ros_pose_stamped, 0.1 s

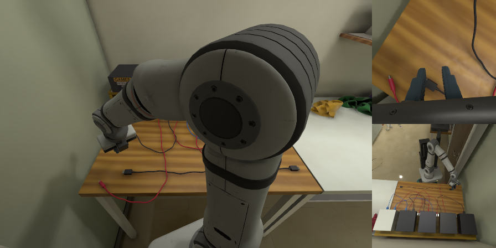R 458 213 896, 37 11 -92, 29 -96 0, 25. Base. Head -21 41. Camera 2 120 1359, 70 -27 -66, -36 -93 0
pose: {position: {x: 0.4582, y: 0.2125, z: 0.8961}, orientation: {x: -0.970, y: -0.143, z: -0.193, w: 0.026}}
gripper: {position: 0.0247}
base: {forward: 0.0000, left: 0.0000, turn_left: 0.000}
head: {pan: -0.370, tilt: 0.715}

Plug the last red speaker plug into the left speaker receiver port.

pose: {position: {x: 0.4235, y: 0.2535, z: 0.8847}, orientation: {x: -0.960, y: -0.206, z: -0.187, w: 0.041}}
